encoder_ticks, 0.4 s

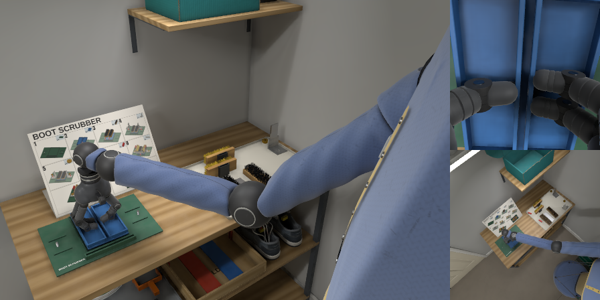R joints 39 -8 -8 56 5 -95 -62, 969 -44 26, 1 3 -100, 36 93 3, 13, tips 0 -19 158, 15 16 160, -15 16 160. Torso joints 925. Base. Camera 83 538 901, 48 -71 -52, -83 -56 1
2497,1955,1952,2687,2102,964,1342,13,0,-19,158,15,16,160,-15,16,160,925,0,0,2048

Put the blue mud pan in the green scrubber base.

2504,1954,1953,2667,2100,973,1343,0,0,-9,152,15,7,156,-15,7,156,925,0,0,2048
